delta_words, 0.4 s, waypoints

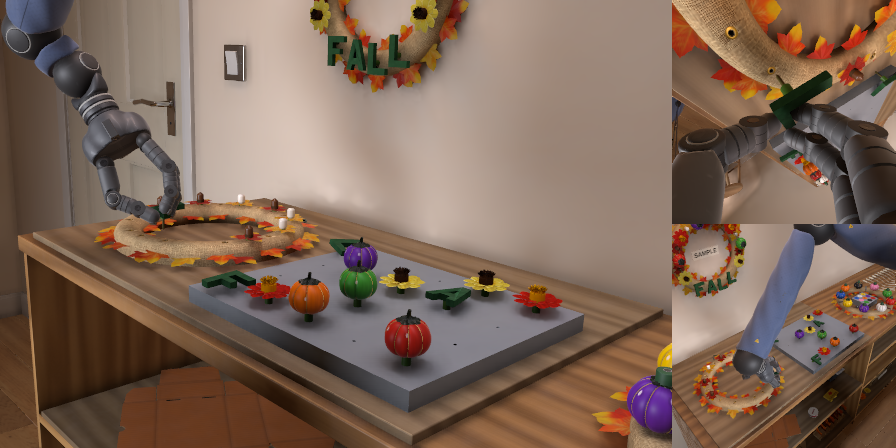R -282 264 1146, 55 78 -30, 83 -47 30, 4, tips 0 -14 176, 15 14 178, -15 11 177. Camera 372, 1 24 97, 100 -3 0

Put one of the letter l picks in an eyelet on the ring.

R left 1 down 5 near 1 tipnear 2 cw 1 tipright 2 close 4t500503499i500497499m500499500
